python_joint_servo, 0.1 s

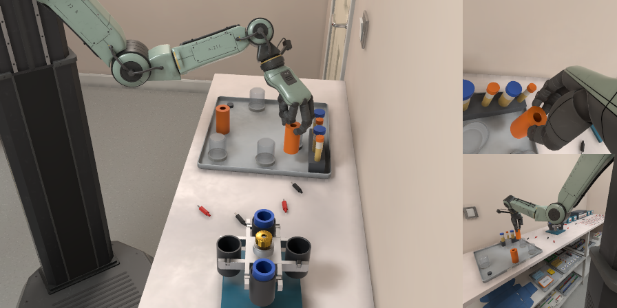R joints -66 27 80 -31 -86 55, 427 546 142, 0 0 -100, 99 14 0, 32, tips 19 30 148, 32 82 150, 8 81 150, -13 49 71. Torso joints 817. Base. Camera 1317 -233 883, -68 44 -58, 54 84 0
arm.servo_j([-1.151, 0.477, 1.391, -0.540, -1.495, 0.952])
arm.gripper.move(0.032)
arm.move_thumb(0.019, 0.030, 0.148)
arm.move_index(0.032, 0.082, 0.150)
arm.move_middle(0.008, 0.081, 0.150)
arm.move_ring(-0.013, 0.049, 0.071)
torso.move(0.817)
base.move(0.000, 0.000, 0.000)

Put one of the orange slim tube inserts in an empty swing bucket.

arm.servo_j([-1.091, 0.491, 1.484, -0.519, -1.575, 0.867])
arm.gripper.move(0.017)
arm.move_thumb(0.025, 0.071, 0.133)
arm.move_index(0.028, 0.059, 0.143)
arm.move_middle(0.007, 0.061, 0.142)
arm.move_ring(-0.013, 0.050, 0.069)
